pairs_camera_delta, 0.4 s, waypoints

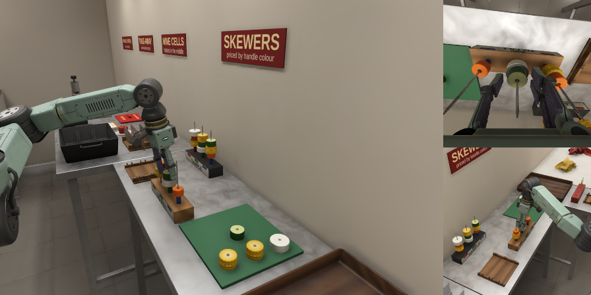R -163 70 884, 14 89 43, -56 -29 78, 54. Camera 489, 0 -94 -35

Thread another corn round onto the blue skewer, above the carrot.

position x=+36 y=-41 z=-3
